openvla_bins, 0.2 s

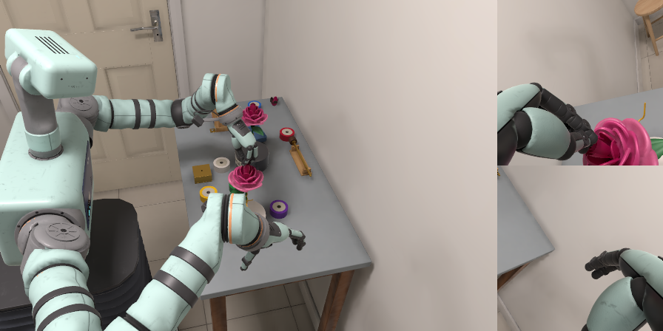R 45 176 774, -1 75 66, 88 -31 35, 81, tips 13 -20 98, 18 98 99, 3 98 100. L -11 -10 1046, -1 75 67, -79 -41 45, 0, tips 12 -42 102, 18 -40 104, 4 -40 104. Base. Camera 1754, 1 -75 -67

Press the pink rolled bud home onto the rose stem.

129 128 128 128 128 128 254 128 128 128 128 128 128 128 128 128 129 119 121 128 128 128 0 126 133 133 128 124 132 128 126 129 128 128 128
